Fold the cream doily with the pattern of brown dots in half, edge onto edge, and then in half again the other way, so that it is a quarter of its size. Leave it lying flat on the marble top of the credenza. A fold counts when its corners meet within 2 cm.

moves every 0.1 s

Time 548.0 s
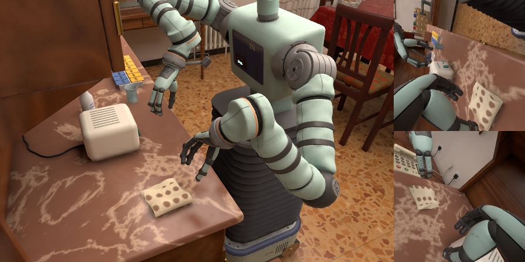C537 R475611424494599492443490419036t513515605i518564605m503564605e458553512 L495618372457585470544490411050t512492604i518429606m503430605e568631369

hold
L501499501
hold
L500500501
hold
hold
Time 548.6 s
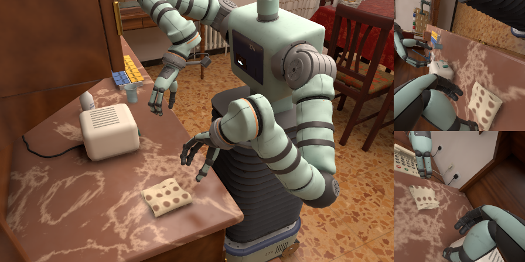C537 R475611424494599492443490419036t513515605i518564605m503564605e458553512 L495619372457585469544490411050t512492604i518429606m503430605e568632369

hold
L497498499503493499500t500505500i500495500m500495500
L494498496506485499500t500507500i500493500m500493500
L493499496506483499500
L493500497506483499500e493505504
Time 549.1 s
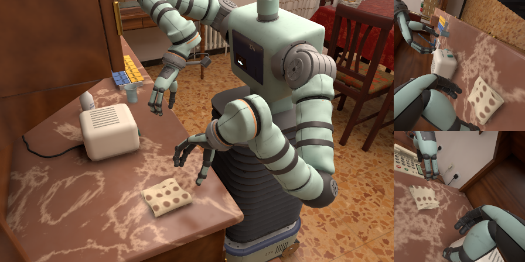C537 R475611424494599492443490419036t513515605i518564605m503564605e458553512 L493619370465588469561496421063t512498604i518423606m503423605e568632369

L493499497506483500500
L494499497506483500500
L494500497507483499500
L494501498507483499500e495503503
L495501498506483499500e495504504
